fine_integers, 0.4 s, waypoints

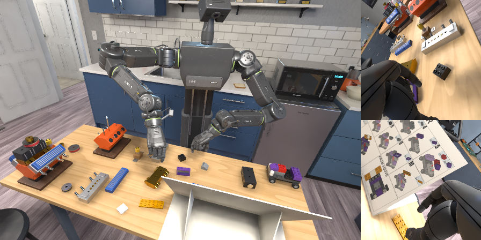R 564 -181 1042, 0 0 -100, 94 34 0, 18, tips 13 18 105, 13 60 105, 6 36 62, -9 34 55, -18 33 50. L 384 -14 930, 9 -3 -100, -24 97 -5, 37, tips 13 -5 104, 12 -74 106, 6 -37 62, -8 -34 55, -18 -32 50. Base. Camera 1072 -106 1508, -86 -1 -51, -4 100 4
56350,-18079,104172,-17990,-25719,3,1767,1318,1819,10496,1273,6043,10548,565,3649,6241,-856,3384,5543,-1808,3272,4992,38448,-1399,92957,-3755,30308,-586,3733,1251,-513,10428,1235,-7355,10550,560,-3657,6199,-825,-3425,5544,-1754,-3245,4996,0,0,0

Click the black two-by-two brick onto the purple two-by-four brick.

56350,-18226,104145,-17990,-25718,-2,1776,1301,1813,10495,1270,6040,10547,561,3628,6216,-858,3388,5560,-1742,3279,4911,36633,-10107,90059,-8588,30231,-69,3732,1263,-437,10417,1215,-7322,10546,562,-3657,6190,-832,-3435,5458,-1729,-3236,4990,-1,0,-2
